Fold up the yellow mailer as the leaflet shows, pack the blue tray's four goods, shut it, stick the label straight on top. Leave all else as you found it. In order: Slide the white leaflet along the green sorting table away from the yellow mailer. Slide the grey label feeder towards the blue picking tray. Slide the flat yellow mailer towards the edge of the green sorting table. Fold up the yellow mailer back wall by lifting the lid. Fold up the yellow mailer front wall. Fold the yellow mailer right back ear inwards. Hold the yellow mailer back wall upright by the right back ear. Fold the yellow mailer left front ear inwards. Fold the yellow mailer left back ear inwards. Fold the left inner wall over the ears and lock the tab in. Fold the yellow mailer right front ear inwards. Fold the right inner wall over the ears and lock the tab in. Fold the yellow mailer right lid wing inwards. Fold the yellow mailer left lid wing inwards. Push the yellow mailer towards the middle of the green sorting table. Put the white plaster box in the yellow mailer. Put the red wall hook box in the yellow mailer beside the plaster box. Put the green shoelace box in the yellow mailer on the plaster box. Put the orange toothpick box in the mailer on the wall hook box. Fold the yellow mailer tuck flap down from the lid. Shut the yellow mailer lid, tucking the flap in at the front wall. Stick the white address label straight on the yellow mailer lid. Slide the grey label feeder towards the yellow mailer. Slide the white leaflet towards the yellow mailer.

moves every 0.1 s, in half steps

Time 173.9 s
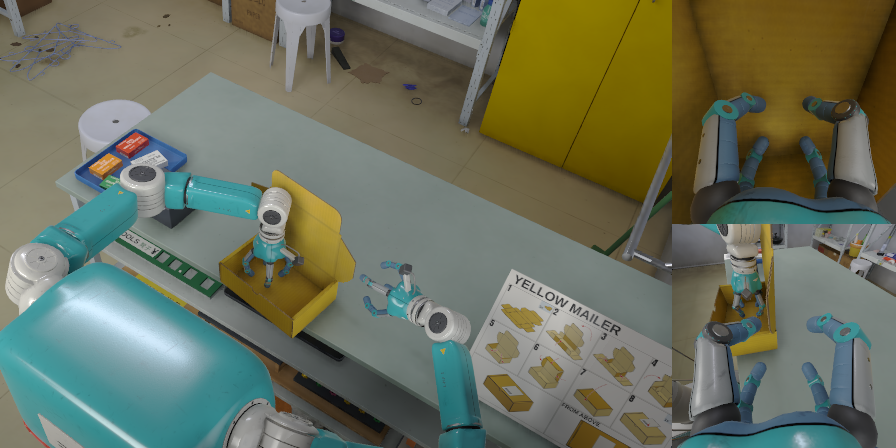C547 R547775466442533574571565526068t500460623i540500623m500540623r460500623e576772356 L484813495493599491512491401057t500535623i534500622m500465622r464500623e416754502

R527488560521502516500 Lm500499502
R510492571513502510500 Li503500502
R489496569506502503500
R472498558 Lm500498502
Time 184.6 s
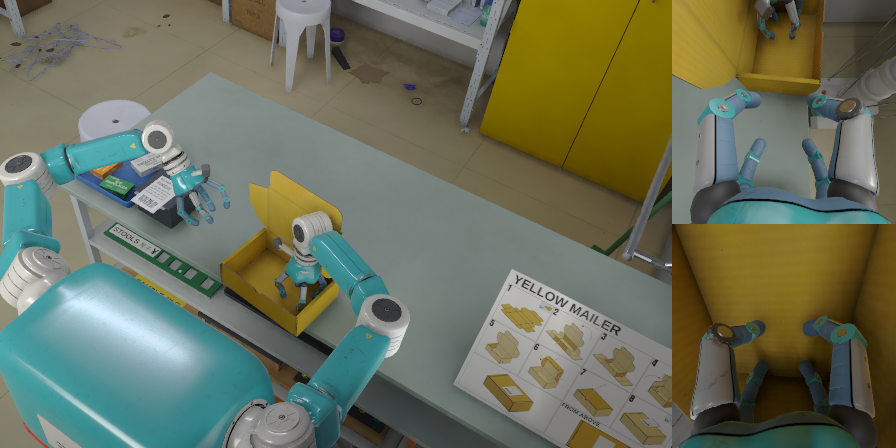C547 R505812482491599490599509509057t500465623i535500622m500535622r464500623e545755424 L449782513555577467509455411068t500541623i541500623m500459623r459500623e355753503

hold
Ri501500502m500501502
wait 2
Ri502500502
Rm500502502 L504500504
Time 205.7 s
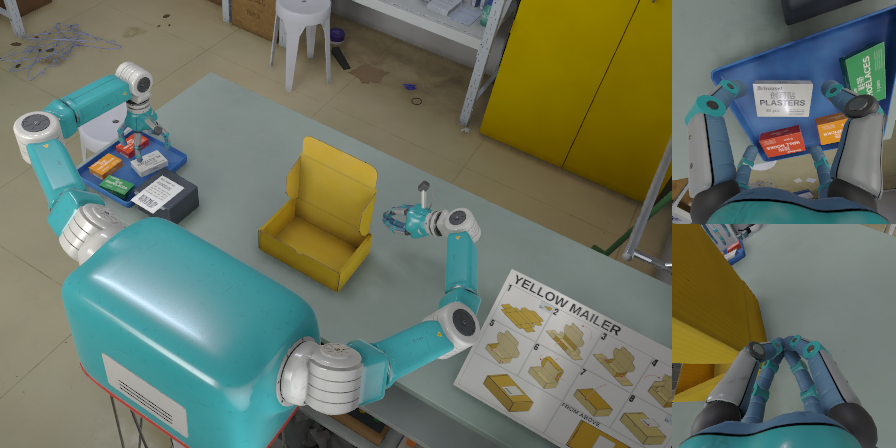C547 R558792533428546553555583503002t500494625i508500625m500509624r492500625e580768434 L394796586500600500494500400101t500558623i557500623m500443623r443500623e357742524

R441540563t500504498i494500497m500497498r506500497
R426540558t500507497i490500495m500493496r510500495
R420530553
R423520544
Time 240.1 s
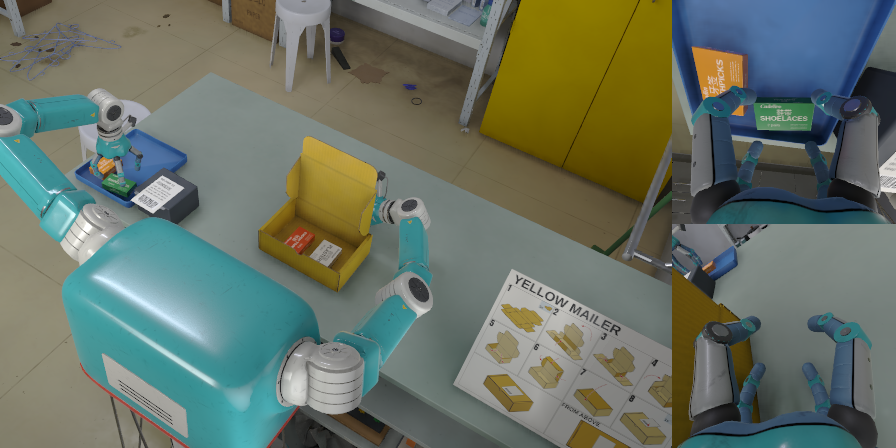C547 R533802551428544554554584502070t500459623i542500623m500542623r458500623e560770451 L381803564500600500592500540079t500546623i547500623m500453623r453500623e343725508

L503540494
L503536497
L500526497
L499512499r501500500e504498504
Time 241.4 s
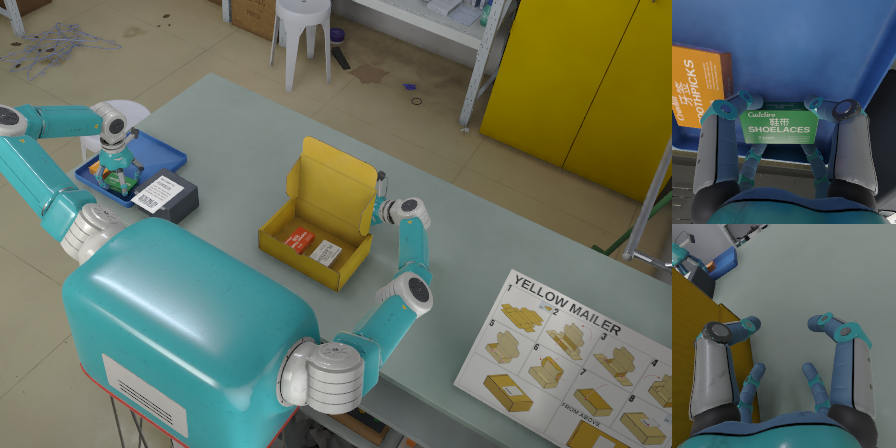C547 R533802551428544554554584502070t500459623i542500623m500542623r458500623e560770451 L381812563500600500592500540063t500538624i539500624m500461624r461500624e344727510

Lt500492497i488500496m500513496r513500496
Lt500491498i487500497
Lr513500497
L499496499r512500498
L497496497m500512498
L499496496
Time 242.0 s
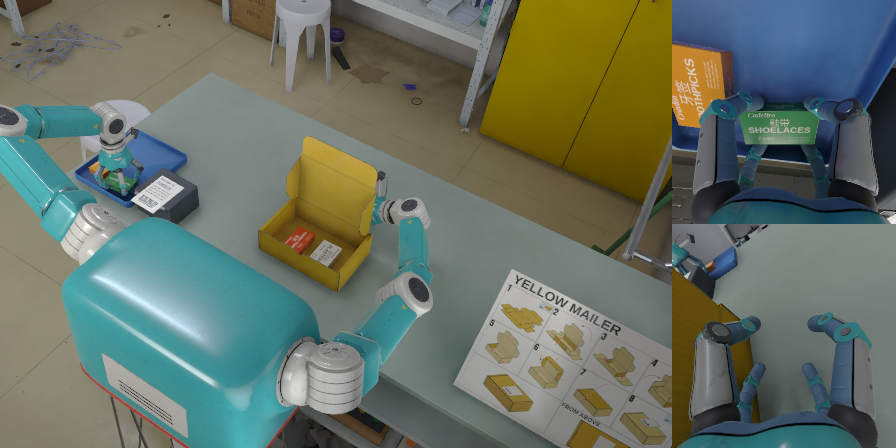C547 R533802551428544554554584502070t500459623i542500623m500542623r458500623e560770451 L381812563500600500592500540061t500537623i538500623m500462623r462500623e343727509

L499498496
L499498496
hold
L497496497
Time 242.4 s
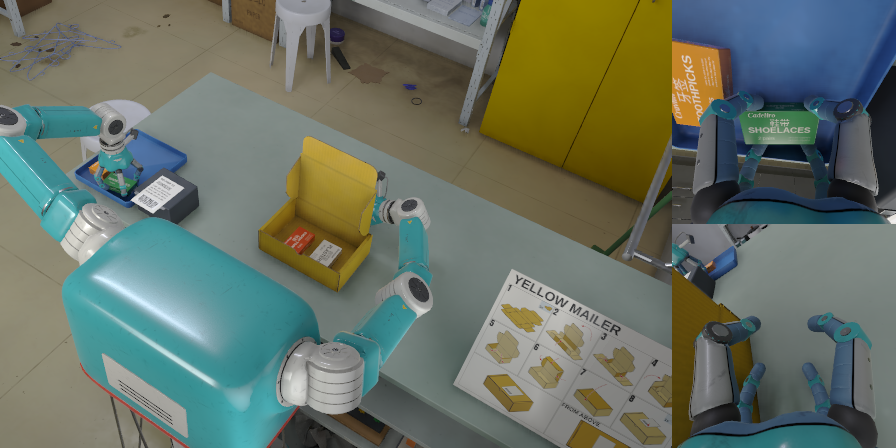C547 R533802551428544554554584502070t500459623i542500623m500542623r458500623e560770451 L381812563500600500592500540061t500537623i538500623m500462623r462500623e343727509

hold
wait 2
L500498497
L500494497
L499480499
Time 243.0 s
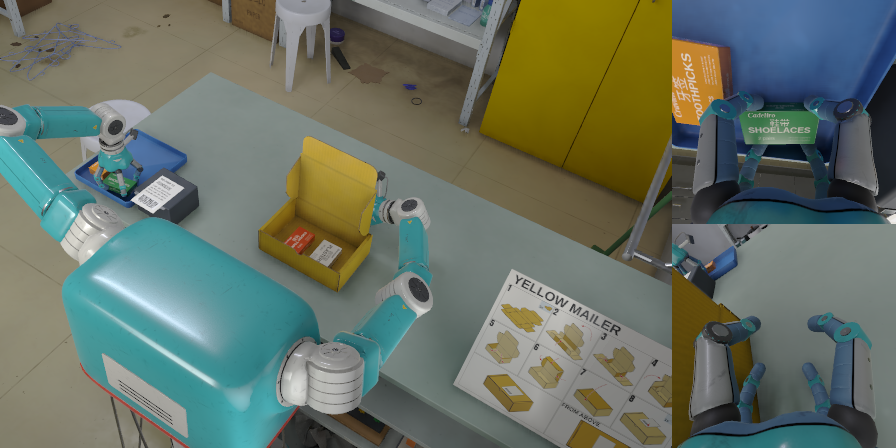C547 R533803551428544554554584502070t500459623i542500623m500542623r458500623e560770451 L381812562500600500592500540061t500537623i538500623m500462623r462500623e343726509

L499460499
L503430497
L509408494500502500500
L519402490500506500500
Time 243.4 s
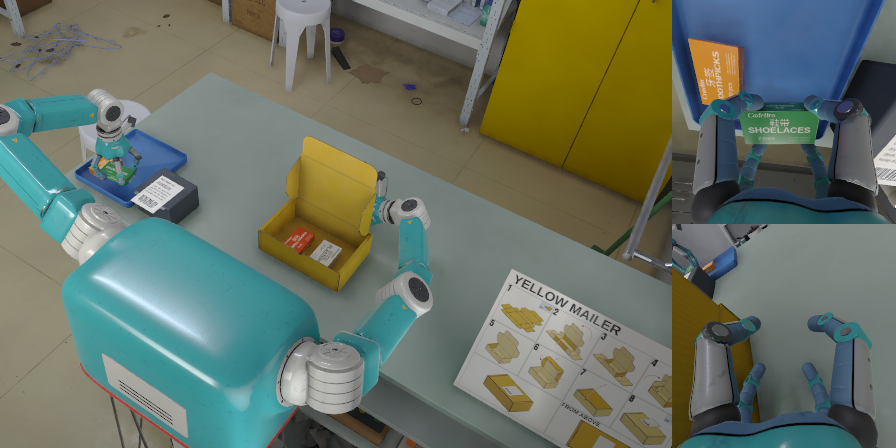C547 R533802551428544554554584502070t500459623i542500623m500542623r458500623e560770451 L382798562500600500592500539061t500537623i538500623m500462623r462500623e342722505

L527412488500512500500
L540440484500524500500
L553470480500534500500
L561490477500538500500
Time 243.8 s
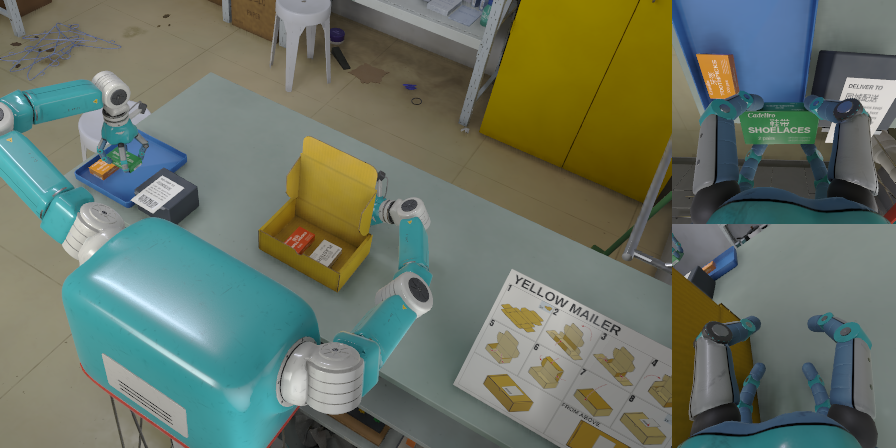C547 R533802551428544554554584502070t500459623i542500623m500542623r458500623e560770451 L390786559500600500597500524061t500537623i538500623m500462623r462500623e342721505

L563496475500538500500
L561498477500538500500
L561498477500538500500i489501498m499512498r513501497
L563498475500540500500
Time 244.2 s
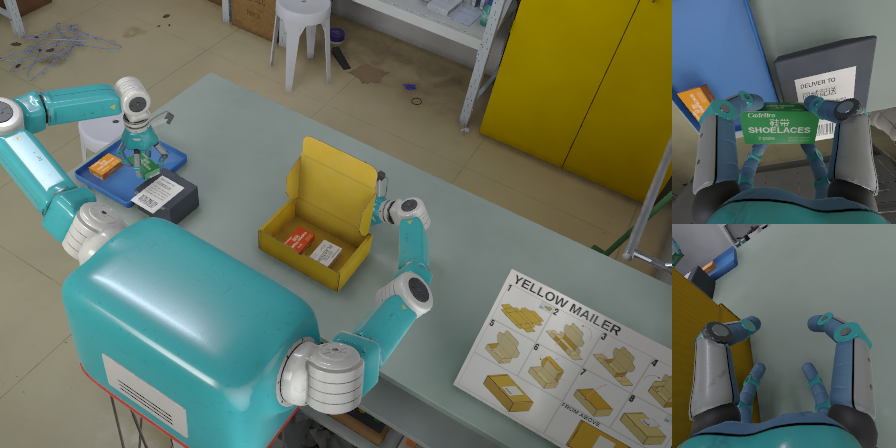C547 R533802551428544554554584502070t500459623i542500623m500542623r458500623e560770451 L403785554500600500600500495061t500537623i538500623m500462623r462500623e346723511

L563498475500540500500i488501498m499512498r513501497
L560498475500538500500i488501498m499512498r512501498
L561498477500538500500i488501498m499512498r512501498
L561496477500540500500i488501498m499512498r512501498e536510534
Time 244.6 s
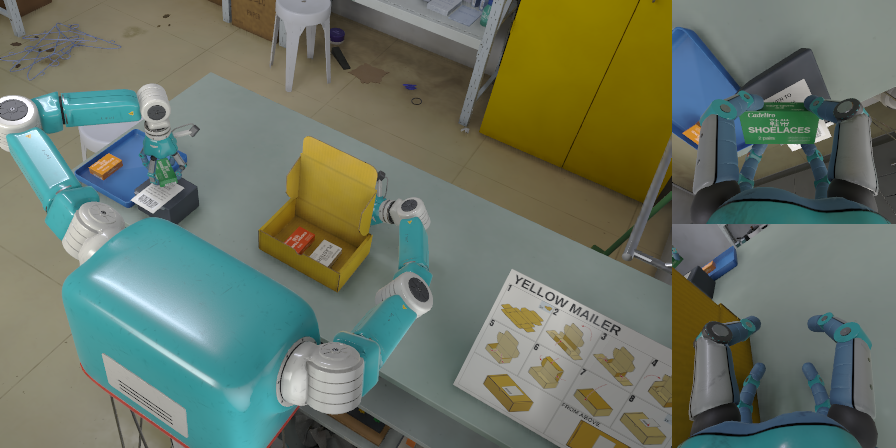C547 R533802551428544554554584502070t500459623i542500623m500542623r458500623e560770451 L417786549500600500594500466061t500537623i538500623m500462623r462500623e351727517

L563496475500540500500i488501497m499512497r513501497
L563496475500538500500i488501497m499512497r513501497
L560498475499538499500i488501497m499512497r513501497
L560498475499540499500i489502498m499511498r513502498
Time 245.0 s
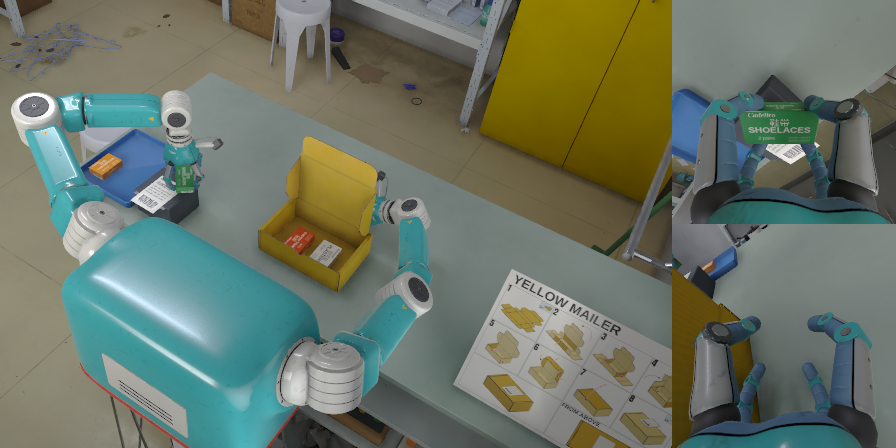C547 R533803551428544554554584502070t500459623i542500623m500542623r458500623e559770451 L430785544500600500580500440061t500537623i537500623m500462623r462500623e360729525

L563498475500540500500i489502498m499511498r512502498
L563498475500538500500i489502498m499511498r512502498
L561496477500538500500i488502498m499512498r513502497
L560496475500538500500i488502498m499512498r513502497
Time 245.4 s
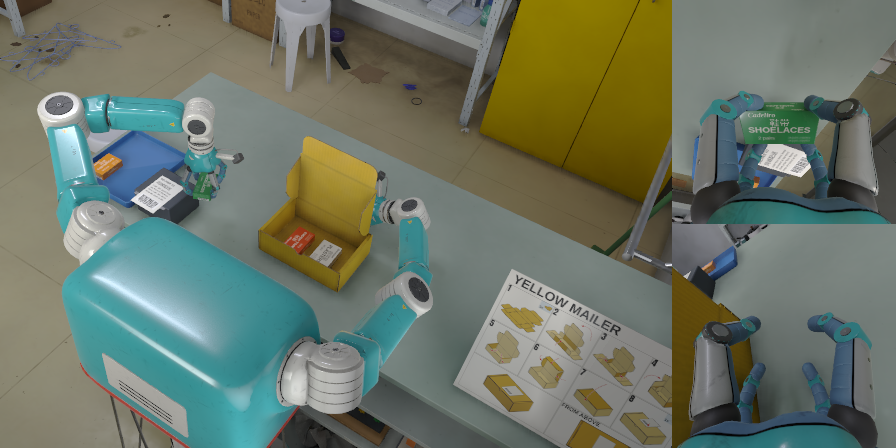C547 R533803551428544554554584502070t500459623i542500623m500542623r458500623e559770451 L443785539500600500560500420061t500537623i538500623m500462623r462500623e371733531

L561498474501540499500i488502498m499512498r513502497
L564498474501540499500i488502497m499512497r512502497
L567496471500538500500i488502497m499512497r512502497e570506521
L580496459500530500500i488502497m499512497r512502497e585500518
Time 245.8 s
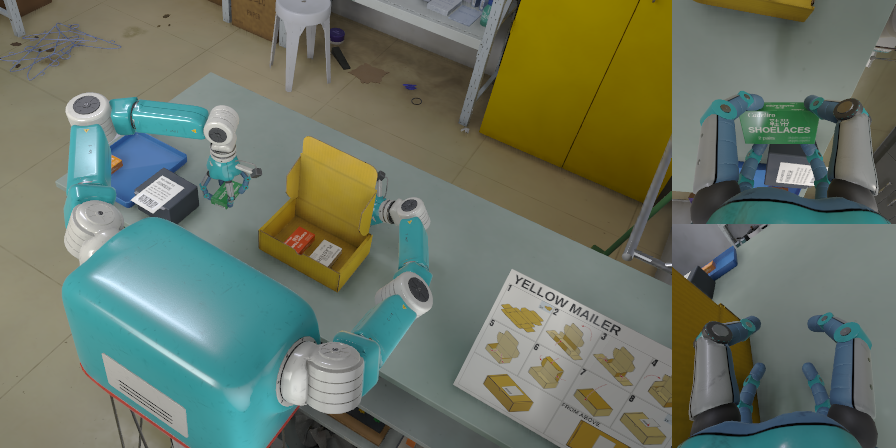C547 R533803551428544554554584502070t500459623i542500623m500542623r458500623e559770451 L457785534500600500534500406061t500537623i537500623m500462623r462500623e385735536

L591498448500522500500i489502498m499511498r512502498e599506516
L596498441500512500500i489502498m499511498r512502498e605508510
L593498438t500491498i489502498m499511498r512502498
L596498441i489502497m499511498r513502497
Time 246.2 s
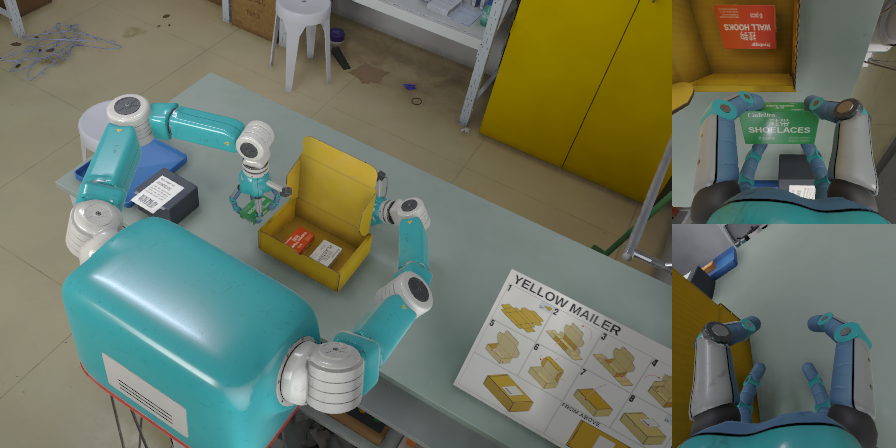C547 R533803551428544554553584502070t500459623i542500623m500542623r458500623e559770451 L475786523500600500523500403061t500537623i538500623m500462623r462500623e407736538

L597500445i489502497m499511498r513502497
L600502451i489502497m499511498r513502497
L602502456i489502498m499511498r513502497
L605504470i489502498m499511498r513502497
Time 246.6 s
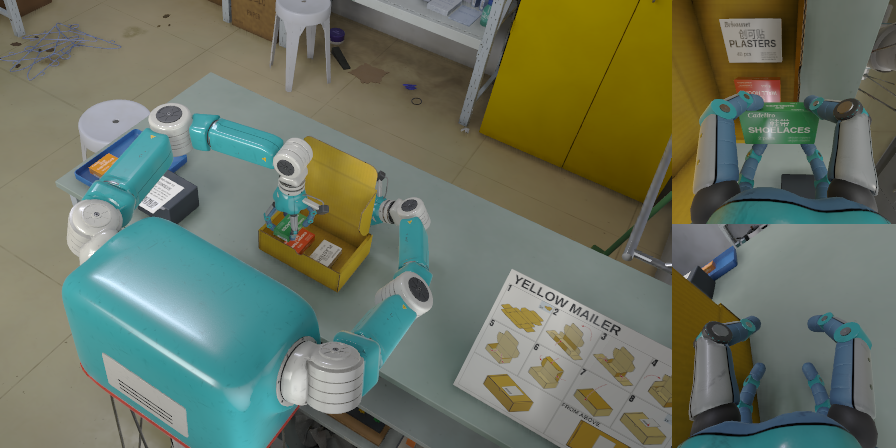C547 R533803551428544554554584502070t500459623i542500623m500542623r458500623e559770451 L499786511499600500524500403061t500537623i538500623m500462623r462500623e430737533

L603504486i489502498m499511498r513502497
L583504497i489502498m499511498r513502497
L557502501i489502498m499511498r513502497
L528500500i489502498m499511498r513502497
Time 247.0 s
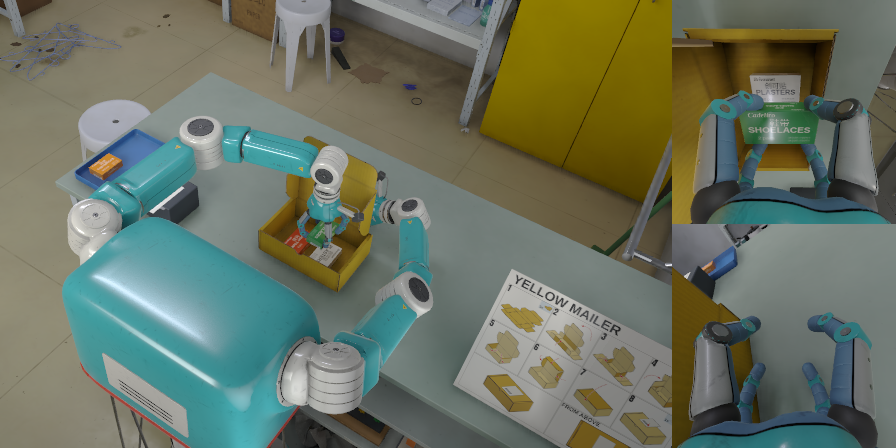C547 R533803551428544554554584502070t500459623i542500623m500542623r458500623e559770451 L517788510499600500524500403061t500537623i538500623m500462623r462500623e447737525

L508498500i489502498m499511498r513502497
Li489502498m499511498r513502497
Li489502498m498511498r513502497
L499498499i489502498m498511498r513502497
